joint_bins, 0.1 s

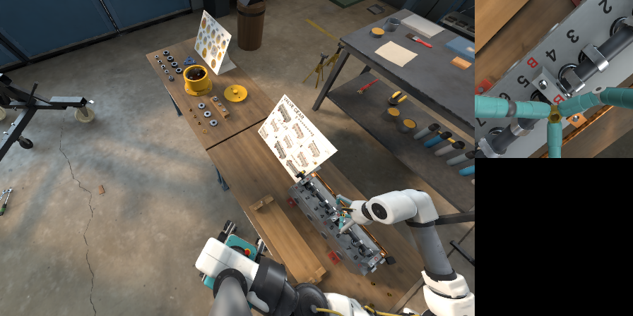R joints 82 77 -59 120 -86 105 -125, 401 -317 201, 7 0 -100, 98 -21 7, 8, tips 0 -10 166, 10 5 167, -9 6 167. Torso joints 303. Base. Camera 95 18 1007, 39 21 -90, 46 -89 -1

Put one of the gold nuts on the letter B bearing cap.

126 128 128 131 126 126 123 0 128 128 128 128 128 128 128 128 128 128 128 128 128
